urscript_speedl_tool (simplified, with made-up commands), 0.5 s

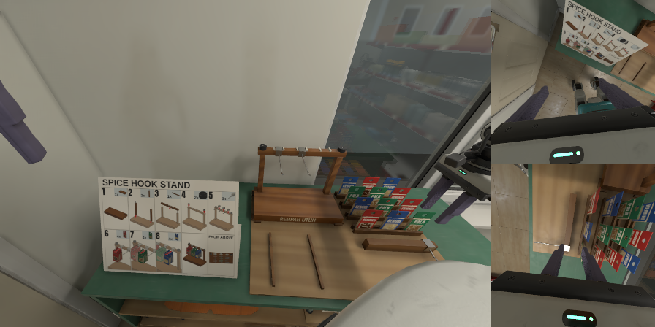R 561 423 336, 0 100 0, 5 0 100, 44. L -303 103 134, 0 100 0, 87 0 50, 128. Base. Head -30 36. Camera 1382, 0 59 81, 100 0 0

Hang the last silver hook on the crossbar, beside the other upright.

right: speedl(in_tool([-0.074, -0.042, 0.167, 0.00, 0.00, 0.00]), a=5)
right: rq_move(168)
left: speedl(in_tool([0.000, 0.000, 0.000, 0.00, 0.00, 0.00]), a=5)
left: rq_move(0)
set_base([0.000, 0.000, 0.000])
set_head([0.00, 0.00])
